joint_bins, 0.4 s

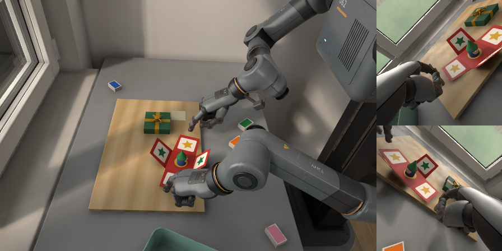R joints 33 23 -70 116 2 -98 84, 443 46 35, 0 0 -100, 100 -5 0, 0, tips 35 78 94, 30 110 120, 6 40 65, -13 37 60. L joints -2 37 -4 120 38 -72 2, 519 305 40, 0 0 -100, -95 33 0, 0, tips 36 -77 94, 29 -110 121, 6 -40 65, -13 -37 59. Torso joints 572. Base. Camera 570 688 653, -6 -72 -69, -100 3 6

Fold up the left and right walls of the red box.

126 128 125 123 125 134 130 0 128 128 128 128 128 128 128 128 128 128 128 128 126 125 124 122 123 135 128 0 128 128 128 128 128 128 128 128 128 128 128 128 128 128 128 128
